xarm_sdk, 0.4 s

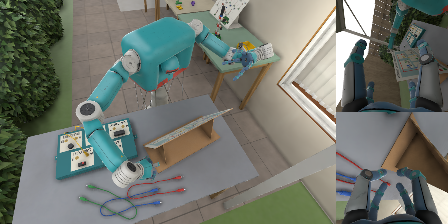R 466 -492 92, 0 54 -84, 45 75 49, 34, tips 0 -24 123, 23 0 123, 0 23 123, -23 0 123. L 455 89 361, -28 -96 -7, -86 28 -42, 126, tips 0 73 123, 73 0 123, 0 -73 123, -73 0 123. Base. Camera 683 -640 880, -40 44 -80, 71 70 3
right.set_servo_cartesian([465.6, -491.7, 92.3, 150.0, -14.1, 156.7])
right.set_gripper_position(227)
right.move_thumb(0.0, -23.8, 123.5)
right.move_index(23.3, 0.0, 123.3)
right.move_middle(0.0, 23.2, 122.7)
right.move_ring(-23.4, 0.0, 123.5)
left.set_servo_cartesian([454.6, 89.0, 360.7, -99.4, -64.8, 172.5])
left.set_gripper_position(850)
left.move_thumb(0.0, 72.7, 123.1)
left.move_index(72.8, 0.0, 123.1)
left.move_middle(0.0, -72.8, 123.1)
left.move_ring(-72.8, 0.0, 123.1)
base.move(0.0, 0.0, 0.0)

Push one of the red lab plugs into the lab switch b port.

right.set_servo_cartesian([559.0, -482.0, 73.9, 147.3, -23.9, 122.0])
right.set_gripper_position(226)
right.move_thumb(0.0, -23.6, 123.4)
right.move_index(22.5, 0.0, 123.4)
right.move_middle(0.0, 22.5, 123.3)
right.move_ring(-23.3, 0.0, 123.5)
left.set_servo_cartesian([454.8, 89.0, 360.6, -99.4, -64.7, 172.4])
base.move(0.1, 0.0, 0.0)
